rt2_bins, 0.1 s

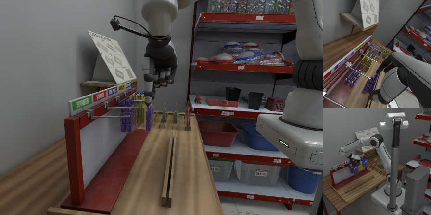R 615 44 244, 6 0 -100, 0 -100 1, 42, tips 21 23 177, 21 109 178, 9 64 89, -15 61 79, -31 59 72. Base. Camera 518 644 356, 9 -97 -24, -99 -10 4

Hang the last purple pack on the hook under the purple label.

0 133 128 128 128 128 130 204 128 128 128 128 128 128 128 128 128 128 128 128 128 128 128 128 128 128
